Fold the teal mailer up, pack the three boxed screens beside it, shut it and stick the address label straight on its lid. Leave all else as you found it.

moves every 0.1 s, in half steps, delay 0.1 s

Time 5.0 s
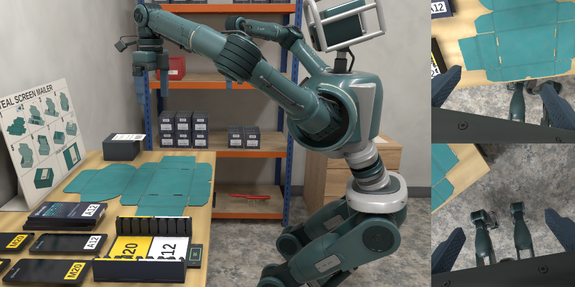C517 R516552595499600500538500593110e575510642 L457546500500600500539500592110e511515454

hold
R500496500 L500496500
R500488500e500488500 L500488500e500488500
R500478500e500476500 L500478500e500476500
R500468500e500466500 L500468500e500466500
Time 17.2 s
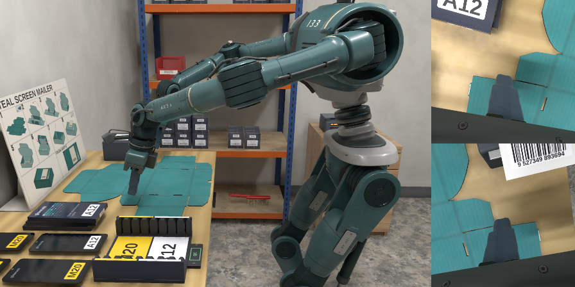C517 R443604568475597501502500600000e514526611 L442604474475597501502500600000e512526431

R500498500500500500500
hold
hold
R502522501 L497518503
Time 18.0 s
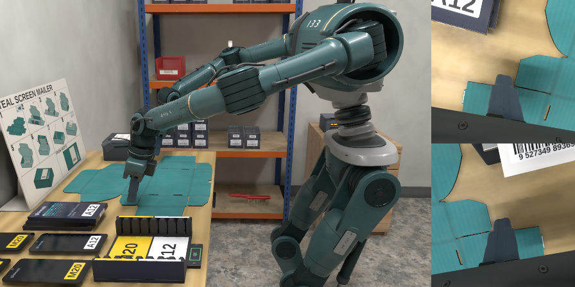C517 R443611568474597501502500600000e514530609 L441610475474597500502500600000e512530434

R500526500 L500524500
R500516500 L502516501
R500506500 L500506500
hold
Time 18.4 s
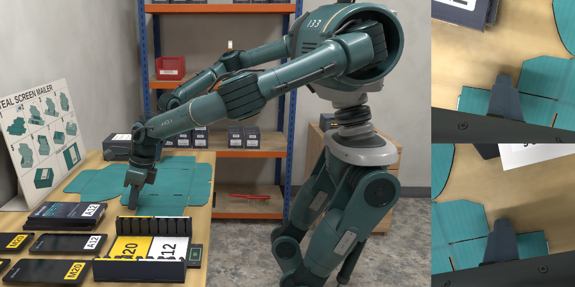C517 R444616568474597501502500600000e515533607 L441615475474597500502500600000e512533436

hold
R533504505 L533504505
R565504511e524486556 L565504511
R577504514e527486558 L578504512
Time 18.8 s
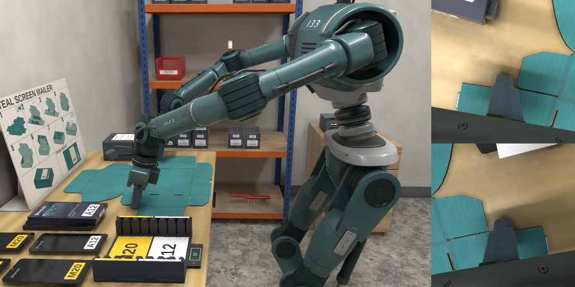C517 R449615569473596501502500600000e517531613 L446615476474596501502500600000e514532431

R571504511e524490545 L570504510
R561504509 L562504507
R560504506 L559502504
R562504503 L562502503e515492471
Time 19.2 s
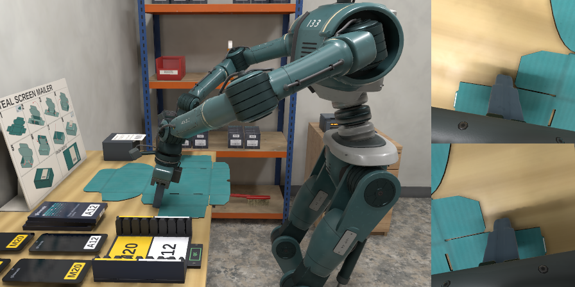C517 R461616571473596501502500600000e521530620 L458615478474597501502500600000e516531426

R558500501 L556498500
R532484501 L530482500
R502466501498500499500 L505464504500502500514
R484470497489500495500 L504462526502510505500
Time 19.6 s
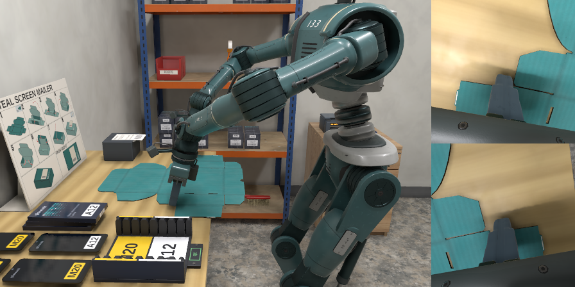C517 R470612571474597500502500600000e525528626 L467611479474596501503500600000e519528420

R480488496479498493500 L519474547506518511527
R479496498475498493500 L527480558506524516500
R480496496473496493500 L530484561507524518523e498502504
R480496496474496491500 L529492565509522519500e496508509
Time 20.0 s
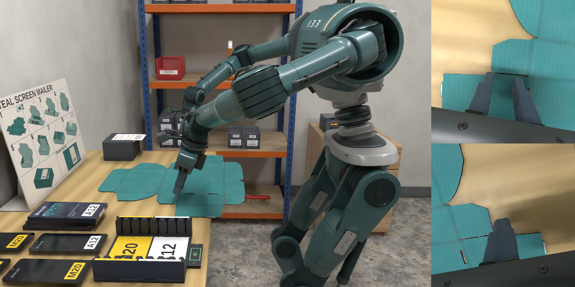C517 R466610570479597486501515599000e526528628 L472607488466594508517497599031e519528420

R480496496475496493500 L527500568509522519519
R480496496475498493500 L529504569508522521500
R480496496473498493500 L529504569510522522519
R478498495473496493500 L529506569510522522500
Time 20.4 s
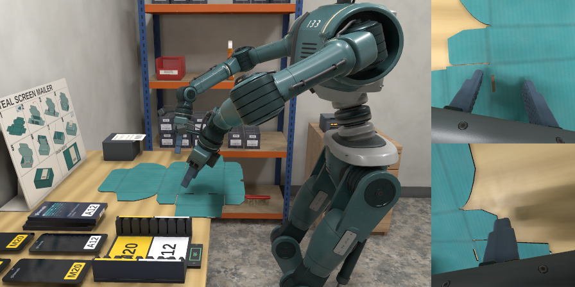C517 R461609569486592464500537593000e528531628 L479607505453585522535495593063e519534424

R480498496475496493500 L529506569510522522519
R480496496475496493500 L529504569511522520500e499530528
R480496496475496493500 L529504569509522519519
R480496496475498493500 L527504568508522521500
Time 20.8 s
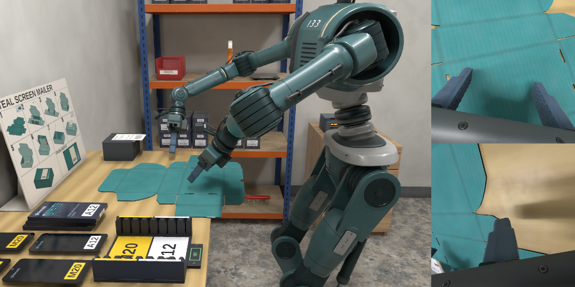C517 R457609568492584446500554584000e527536625 L485608520445575536551496586091e518541429

R481496494475498493500 L527504568510522522519
R480496496475496493500 L529504569510522522500e505536533
R480498496475496493500 L527504564509520519500e505532533
R488500497485498495500 L517502540505514513500e505520519
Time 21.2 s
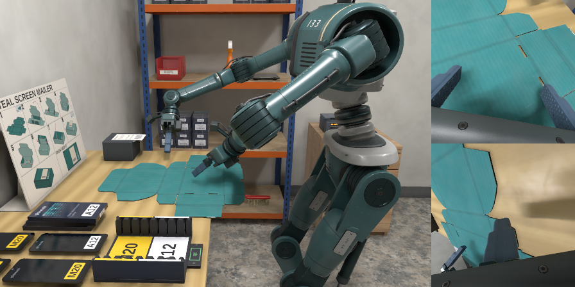C517 R453608567498572431501570572000e524542617 L491609535441563550565499576110e520549437

R496500498 L505500513
hold
hold
L502512494
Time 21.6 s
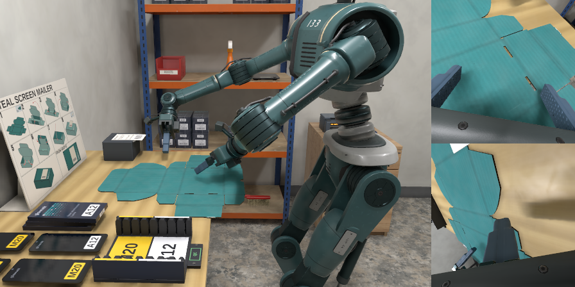C517 R452608567498571429502571571000e523542615 L492609537441562552566500575110e520550437

L507524490
L506526492
L502522496
L500512500
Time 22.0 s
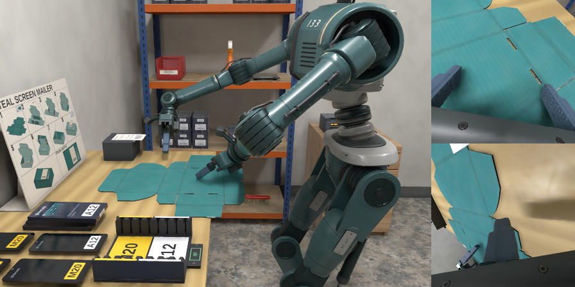C517 R452608567498571429502571571000e523542615 L493613535441561552566500575110e522552437

hold
hold
hold
R501498492488500508500 L501506498500498515500
R502498486474498515500 L501504498500498530500e522530505
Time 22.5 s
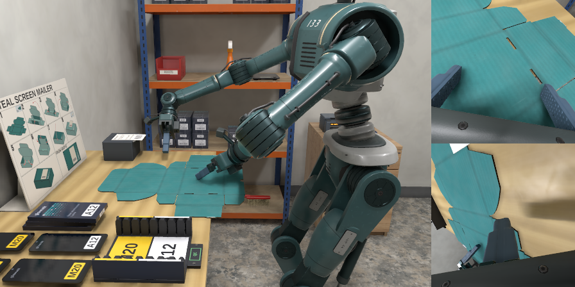C517 R452608567498570429501571570000e523542615 L493613536440560553566501575110e522553437

R504498486471498518500 L503502497499500537500
R502498486471498518500 L501502498499500537500
R502496486471498518500 L501502498499498539500
R502496481472498519500 L501502498498498536500e517526516
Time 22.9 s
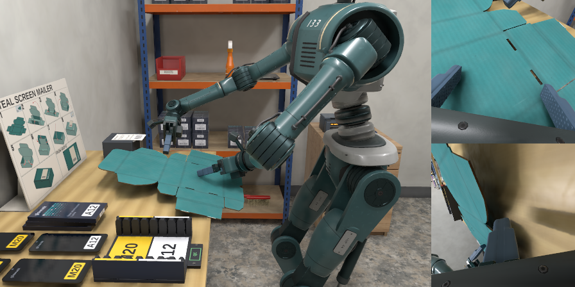C517 R453607563490549414488586550000e527549614 L494612535424538553563520575110e530561438

R500496459477498514500 L501504498497500523500
R498496434482496512500e493516471
R497494422484496511500
R495492426485496509500 L496506498499498497500
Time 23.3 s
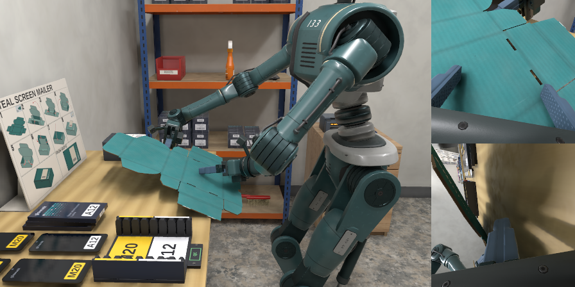C517 R453606553488536408479590538000e527553610 L494612535421530553561527575110e530563439

R494482454489496504500 L494508498498498490500
R491472485 L494512498497498481500
R492476499498498499500 L493514497496498470500
R496490500 L494518498497500462500
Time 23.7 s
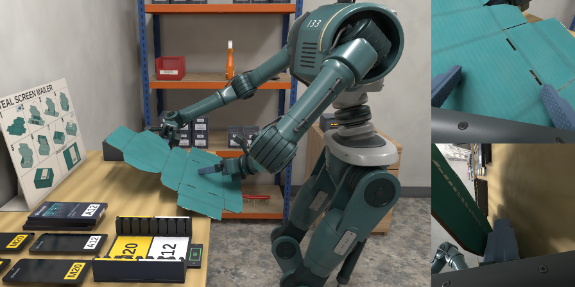C517 R452602545489530405476592532000e526554606 L494612536423537553562522575110e530562438

R504496502500500491500 L495520496499500458500e473468493
R514494502501500483500 L498522495499500456500e469464495
R523488503500500476500 L500522496498500454500e470462498
R529484504499500471500 L500524496499498456500e474464500
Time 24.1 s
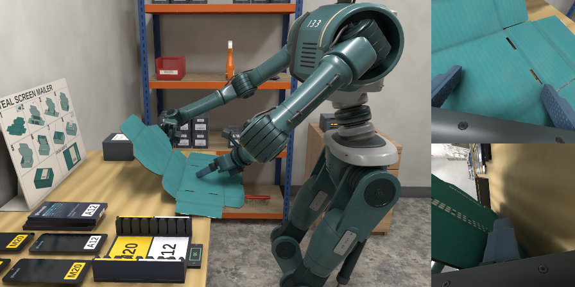C517 R454600546492531405484594531000e526554607 L493613536436557552566506575110e524556437

R536478502500500476500 L502522496500498470500e485480500
R544474499500500480500 Le496494498
R551478498
R555486500501500494500
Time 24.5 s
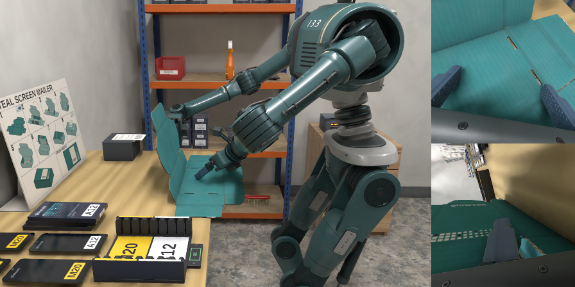C517 R462595546497531405499595531000e531552616 L492613536444565551566498575110e520550438

R556492500506498496500
R555496498514498497500e531476550 L506520496
R555504498522498499500e522466549
R555512498529498499500e519462543
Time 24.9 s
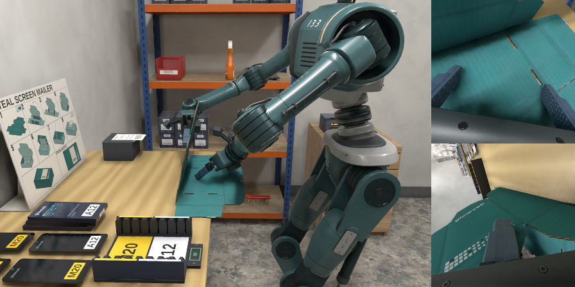C517 R476594545498541409501591541000e540547630 L492613536444565551566498575110e520551438

R553520499529500497500e513464532
R546526500527500499500
R528520501518498499500
hold
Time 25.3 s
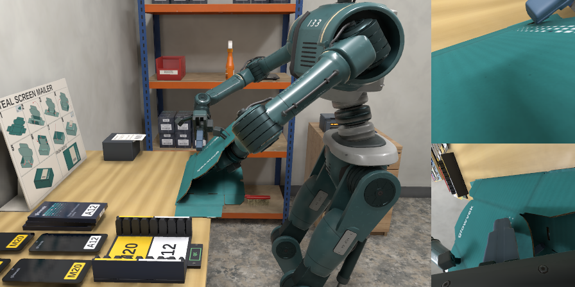C517 R485598545497557418501582557000e541541635 L492613536444565551566498575110e521551438

hold
hold
hold
R498500504496498498500
R478488510485498500500
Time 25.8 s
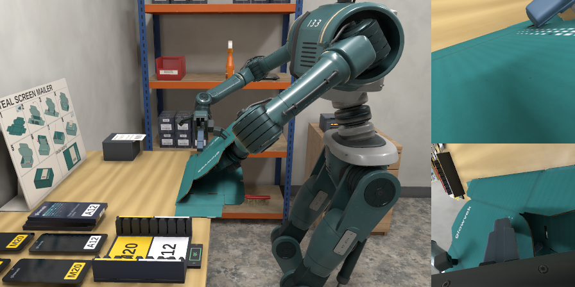C517 R485598545497557418501582557000e541541635 L492613536443565551566498575110e521551438

R455478518476500500500
R440486528486500498500
R433500534503500499500
R428508536515500500500
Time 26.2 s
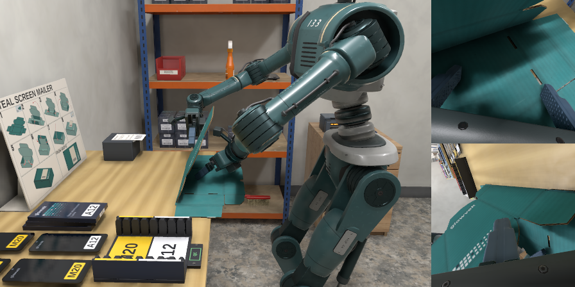C517 R473595551498549413501587549000e538544631 L492613536444565551566498575110e521551438

R429516539520500500500
R433522545522500501500
R441528551522500499500e457480468
R456534557524500500500
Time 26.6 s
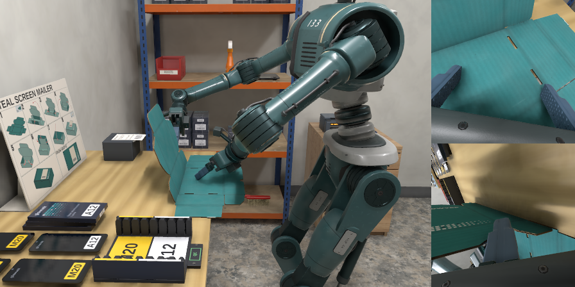C517 R461599559498560420501580560000e531543625 L492613536444565551566498575110e520551438

R468536558524500500500
R485524539515500500500
R494508513506500501500
hold
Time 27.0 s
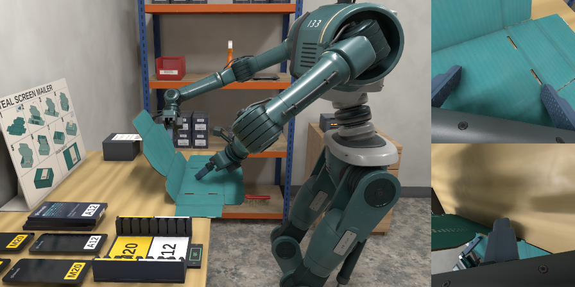C517 R456604569499571429501571571000e526540621 L493613536444565551566498575110e520551438

hold
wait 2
R497504501
hold
hold
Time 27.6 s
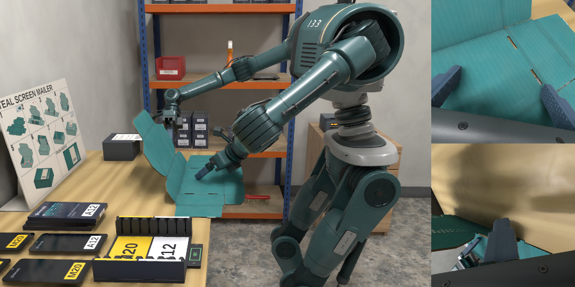C517 R455605569499571429501571571000e526540621 L493613536444565551566498575110e520551438

R498502499
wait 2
R508516491
R519530482
R522534479
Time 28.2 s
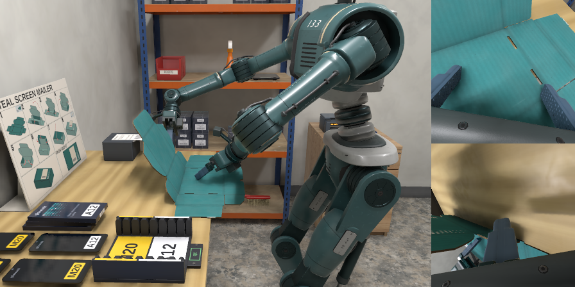C517 R457607567499571429501571571000e527542621 L492613536444565551566498575110e520551437

R526532481
R540526483
R557516483
R563496486
